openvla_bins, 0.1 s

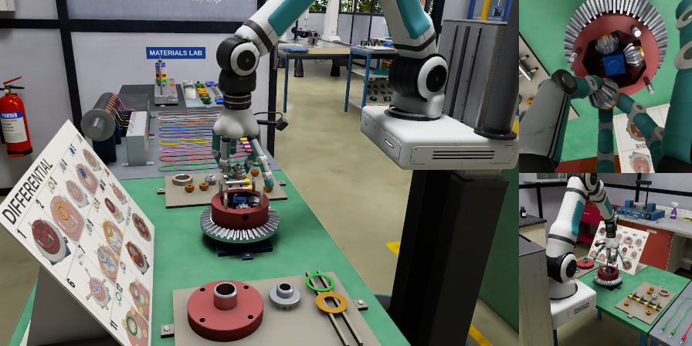R -52 -8 958, -3 90 43, -89 17 -42, 22, tips 0 -20 147, 98 -32 140, 11 15 146, -10 15 148, -98 -32 140. Base. Camera 513, 2 -93 -37

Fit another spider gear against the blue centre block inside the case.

121 135 126 125 139 133 11 128 128 128 128 128 128 128 128 128 128 128 128 128 128 128 128 128 128
